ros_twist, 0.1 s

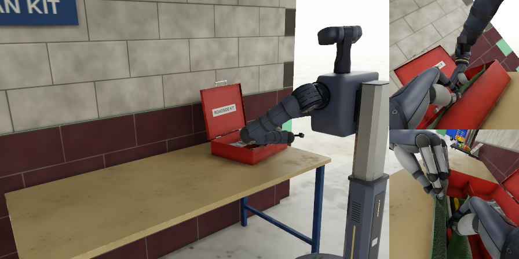R 570 -84 57, -27 14 -95, 17 98 10, 0, tips 15 39 125, 16 53 126, 7 45 63, -10 43 56, -22 42 51. L 512 -69 126, 65 -27 -71, -65 27 -71, 0, tips 17 -37 126, 17 -51 126, 6 -45 62, -10 -43 56, -22 -42 51. Base. Camera -775 1375 697, 80 -54 -25, -56 -82 -4

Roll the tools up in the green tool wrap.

right_twist: {linear: {x: 0.000, y: 0.000, z: 0.000}, angular: {x: 0.00, y: 0.00, z: 0.00}}
right_gripper: {position: 0.000}
right_thumb: {thumb_x: 0.000, thumb_y: 0.000, thumb_z: 0.000}
right_index: {index_x: 0.000, index_y: 0.000, index_z: 0.000}
right_middle: {middle_x: 0.000, middle_y: 0.000, middle_z: 0.000}
right_ring: {ring_x: 0.000, ring_y: 0.000, ring_z: 0.000}
right_little: {little_x: 0.000, little_y: 0.000, little_z: 0.000}
left_twist: {linear: {x: -0.010, y: -0.009, z: -0.010}, angular: {x: 0.00, y: 0.00, z: 0.00}}
left_gripper: {position: 0.000}
left_thumb: {thumb_x: 0.010, thumb_y: -0.070, thumb_z: -0.050}
left_index: {index_x: 0.020, index_y: 0.060, index_z: -0.060}
left_middle: {middle_x: 0.000, middle_y: 0.000, middle_z: 0.000}
left_ring: {ring_x: 0.000, ring_y: 0.000, ring_z: 0.000}
left_little: {little_x: 0.000, little_y: 0.000, little_z: 0.000}
cmd_vel: {linear: {x: 0.000, y: 0.000}, angular: {z: 0.00}}
